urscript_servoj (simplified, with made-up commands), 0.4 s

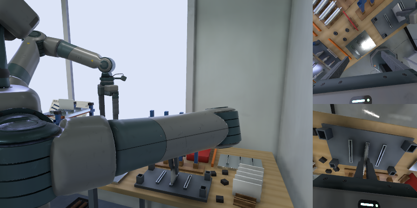R joints 89 9 -104 85 -106 63 -128, 691 77 867, 30 17 -94, -49 87 0, 9. L joints -28 133 31 117 -58 70 -137, 498 344 1101, 0 0 -100, 0 -100 0, 128. Torso joints 691. Base. Camera 38 -585 1342, 63 76 -17, 77 -63 0
right: servoj([1.5558, 0.1629, -1.8081, 1.4860, -1.8520, 1.0984, -2.2324])
right: rq_move(236)
left: servoj([-0.4945, 2.3156, 0.5408, 2.0421, -1.0148, 1.2258, -2.3862])
left: rq_move(0)
set_torso([0.691])
set_base([0.000, 0.000, 0.0000])

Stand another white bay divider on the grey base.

right: servoj([1.6251, 0.1700, -1.7706, 1.5130, -1.7939, 1.1622, -2.2050])
right: rq_move(206)
left: servoj([-0.4933, 2.3151, 0.5406, 2.0431, -1.0150, 1.2259, -2.3856])
set_base([0.000, 0.000, 0.0001])
